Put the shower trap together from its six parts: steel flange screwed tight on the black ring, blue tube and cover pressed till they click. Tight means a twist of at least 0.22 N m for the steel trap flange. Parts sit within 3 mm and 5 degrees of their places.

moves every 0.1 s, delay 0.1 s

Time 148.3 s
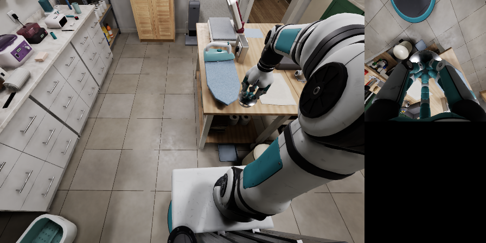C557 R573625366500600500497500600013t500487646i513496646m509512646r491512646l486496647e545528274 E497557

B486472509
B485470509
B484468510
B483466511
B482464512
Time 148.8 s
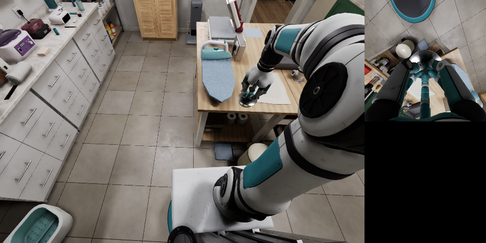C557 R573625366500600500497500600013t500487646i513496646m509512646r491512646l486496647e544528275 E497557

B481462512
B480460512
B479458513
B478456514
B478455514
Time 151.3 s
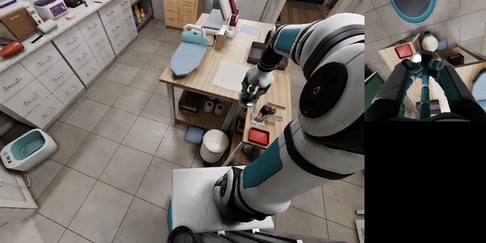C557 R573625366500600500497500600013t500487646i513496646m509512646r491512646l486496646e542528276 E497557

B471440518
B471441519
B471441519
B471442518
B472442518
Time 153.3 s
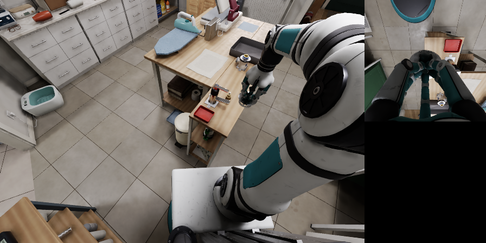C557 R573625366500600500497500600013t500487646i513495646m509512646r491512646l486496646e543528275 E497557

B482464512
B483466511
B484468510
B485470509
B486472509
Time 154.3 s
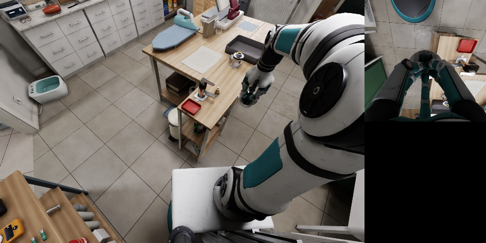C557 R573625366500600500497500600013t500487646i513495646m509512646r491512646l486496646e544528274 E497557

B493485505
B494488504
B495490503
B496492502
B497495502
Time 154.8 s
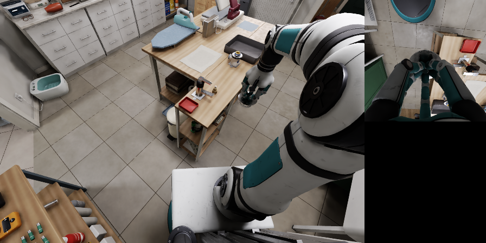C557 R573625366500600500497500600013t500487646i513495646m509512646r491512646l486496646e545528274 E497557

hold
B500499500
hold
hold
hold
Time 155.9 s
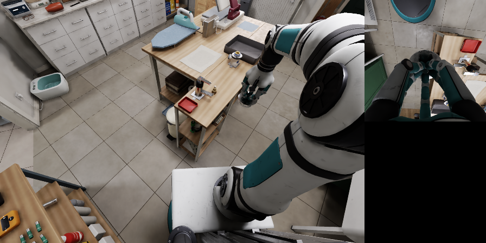C557 R573625366500600500497500600013t500487646i513496646m509512646r491512646l486496646e546528274 E497557

B509479509
B511475510
B513471511
B515468513
B517464515
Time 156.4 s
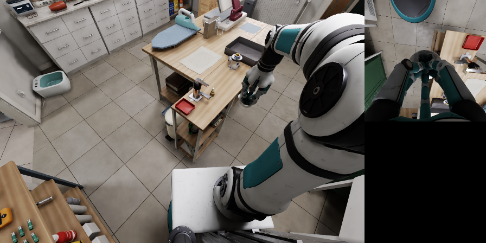C557 R573625366500600500497500600013t500487646i513496646m509512646r491512646l486496646e546528274 E497557

B519460516
B521457517
B522454519
B523451520
B524448521
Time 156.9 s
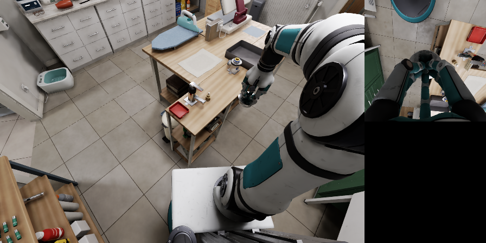C557 R573625366500600500497500600013t500487646i513496646m509512646r491512646l486496646e546528274 E497557

B526445523
B528443524
B529441524
B529439525
B530437526
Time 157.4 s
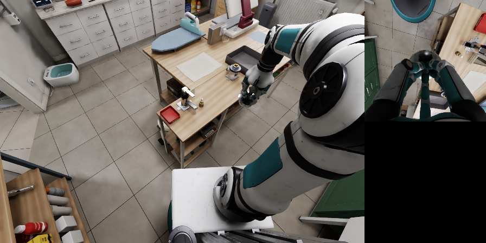C557 R573625366500600500497500600013t500487646i513496646m509512646r491512646l486496646e546528274 E497557

B531435526
B531434526
B532434527
B532434528
B532433528
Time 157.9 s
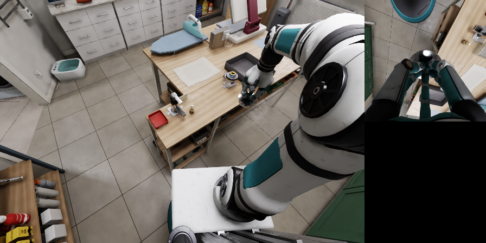C557 R573625366500600500497500600013t500487646i513496646m509512646r491512646l486496646e545528274 E497557

B532432528
B533432527
B533433527
B532434527
B531435527
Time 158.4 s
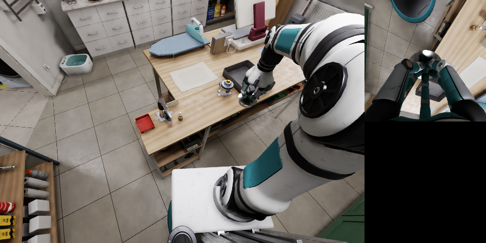C557 R573625366500600500497500600013t500487646i513496646m509512646r491512646l486496646e545528274 E497557

B531436526
Rt499510495r507487492l514506492 B530438526
B529439525
B528441524
Rt499510494m491489492r508486491l515506490 B527443523
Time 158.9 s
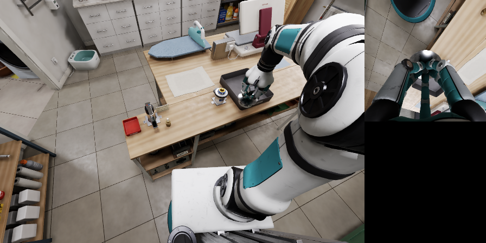C557 R573625366500600500497500600013t500487646i513496646m509512646r491512646l486496646e545528274 E497557

B526446522
B524449521
B523452520
B521455519
B520458517
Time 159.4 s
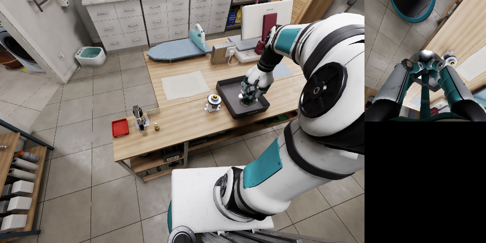C557 R573625366500600500497500600013t500487646i513496646m509512646r491512646l486496646e545528274 E497557

Rt499510494l515506491 B518461516
B517464514
B515468513
B513472511
B510477510
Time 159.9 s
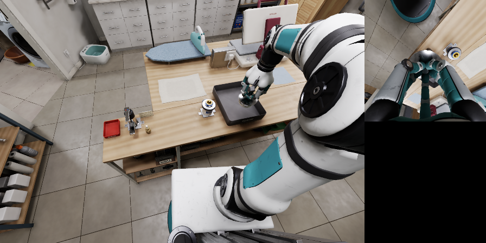C557 R573625366500600500497500600013t500487646i513496646m509512646r491512646l486496646e545528274 E497557

B509481508
B507485506
B505489504
B503493503
hold
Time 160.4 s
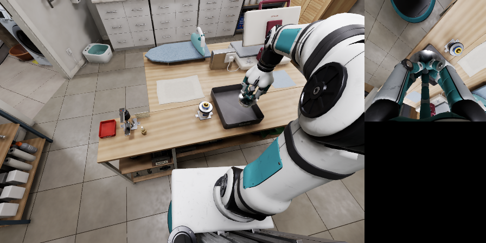C557 R573625366500600500497500600013t500487646i513496646m509512646r491512646l486496646e545528274 E497557

hold
hold
R493505505
R487512513
R480519522
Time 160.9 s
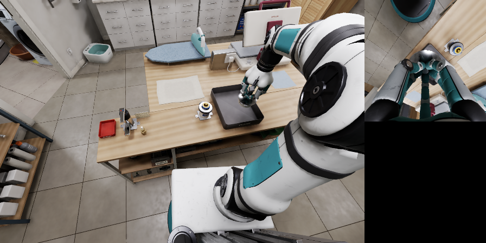C557 R572626367500600500497500600013t500487646i513496646m509512646r491512646l486496646e546528275 E497557

R474523527
R470527530
R469528531
R468528532
R468527532
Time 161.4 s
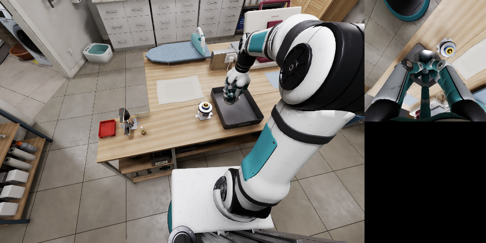C557 R557639381500600499497501600013t500487646i513496646m509512646r491512646l486496646e546532291 E497557

R469528531
R470528530
R473529527
R478530522
R486530514
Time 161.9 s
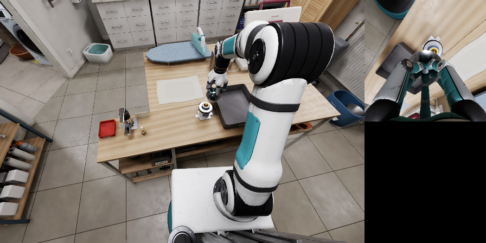C557 R540655398500600499497501600013t500487646i513496646m509512646r491512646l486496646e542541310 E497557

R493529508
R497524503t499510494i484504490r508487491
R499518501t499510494
R500510499t499510494
R501503499t499510495i485504491l514505492
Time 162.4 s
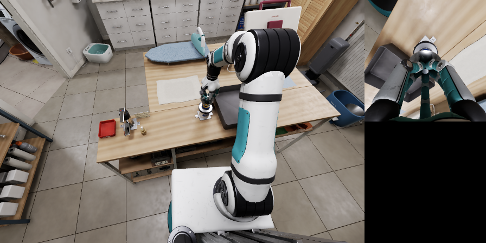C557 R535670403500600500497500600013t500487646i513496646m508512646r491512646l486496646e540547320 E497557

hold
hold
Rt499510494m492489492l515506491
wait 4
R502499499
hold
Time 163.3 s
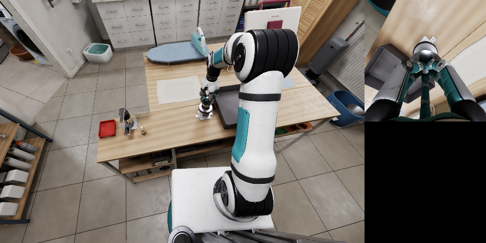C557 R535671403500600500497500600013t500487646i513496646m509512646r491512646l486496646e540548321 E497557

hold
hold
R501507499
R501515500
R501516501
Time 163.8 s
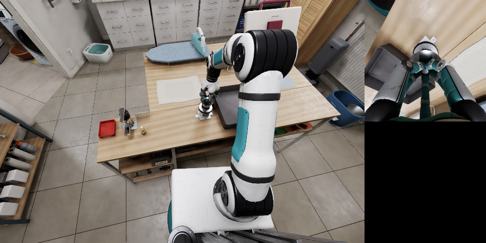C557 R536673403500600500497500600013t500487646i513496646m509512646r491512646l486496646e540548321 E497557

R501512501t499510495
R501510499t499510495
R501509499t499510495
R501509499t499510494
R501508499t499510494
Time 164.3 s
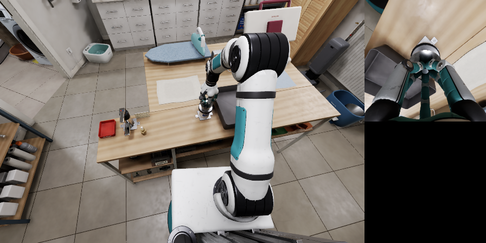C557 R536680403500600500497500600013t500487646i513496646m509512646r491512646l486496646e540552325 E497557

R501504499t499510494
Rt499510494
Rt499510495l516505491
R501499499t499510495
R501500499t499510494m492490493
R501503499t499510494r508486491l515506491
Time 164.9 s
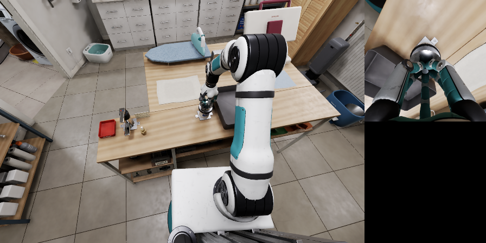C557 R536682403500600500497500600013t500487646i513496646m509512646r491512646l486496646e540553326 E497557

R501505499t499510494
R501508498t499510494r508487492
R501511498t499510495
R501513498i485505491m491488491r509487491l515505491
R501516498
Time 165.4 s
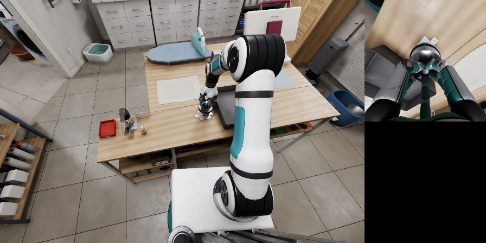C557 R536683405500600501497499600013t500487646i513496646m509512646r491512646l487496646e540553328 E497557

hold
hold
R501511498
R501506498
R501501498
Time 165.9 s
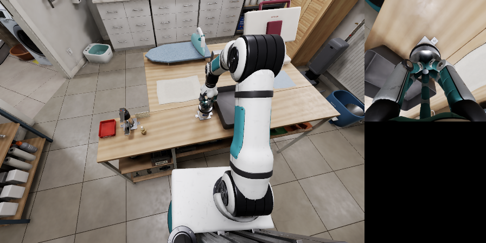C557 R536683405500600500497500600013t500487646i513496646m509512646r491512646l487496646e540553328 E497557

R501498498
R501497498
R501497498
hold
R501497498
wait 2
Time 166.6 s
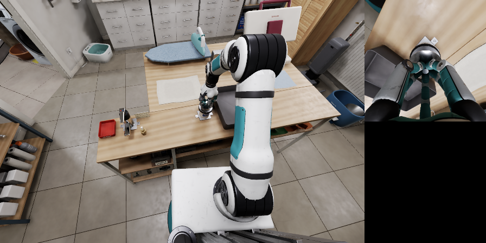C557 R536682403500600500497500600013t500487646i513496646m509512646r491513646l486496646e540553326 E497557

R501496498t500505497i492502496m495494496r505493496l508502496
Rt500499500i499500500m500499500r500499500l501500500
R501495498i501500500m501500500r499500500l499500500
R501494499t500499500
R501486499t500499500i501500499m500500499r500500499l499500499
R501478499t500498500m500501499r500501499
R501468496t500494500i505498500m503505500r497504500l495498500
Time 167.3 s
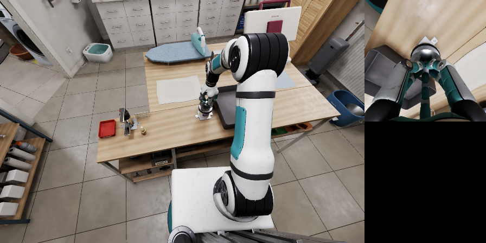C557 R536679403500600500497500600016t500486646i514496646m510513646r490514647l485496646e540551325 E497557

R501462492t500491500i508497500m505507500r495507500l492497500
R501462484t500489500i511496500m507509500r493509500l489496500
R502465476t500488500i512496500m507510500r493510500l488496500
R502470471t500488500i512496501m508510501r492510500l488496501
R502475469t500489500i512496501m508510501r492510500l488496501
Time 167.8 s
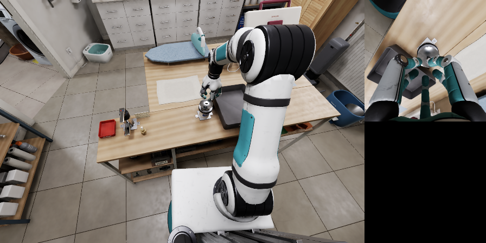C557 R536661397500600500496500600039t500473646i524492646m516522646r484523646l475492646e541541312 E497557

R502482475t500489500i512496500m507510500r493510500l488496500
R502488483t500491500i509497500m505508500r495507500l491497500
R501494491m503504500
R501497496r499501500
hold
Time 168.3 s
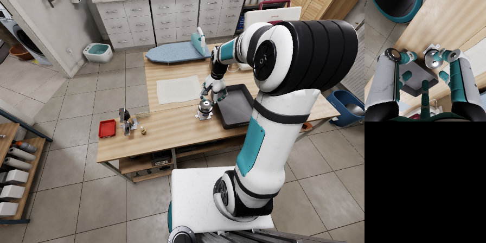C557 R536652386500600500497500600069t500458646i539488646m525535646r475535646l460487646e541535300 E497557

hold
hold
hold
hold
hold
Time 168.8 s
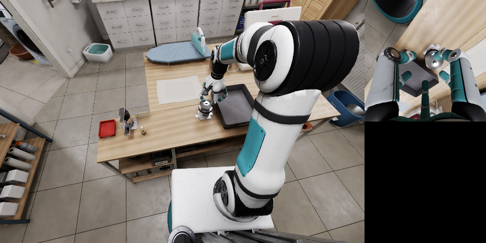C557 R537652386500600500497500600070t500457646i540487647m526535646r475535646l459487646e541535300 E497557

hold
hold
hold
hold
hold
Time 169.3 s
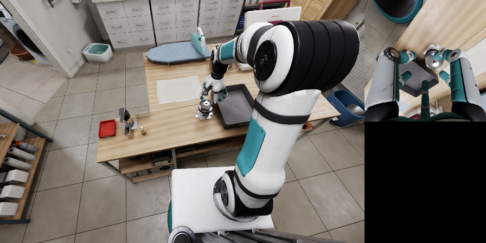C557 R537652386500600500497500600070t500457646i540487647m526535646r475535646l459487646e541535300 E497557

done
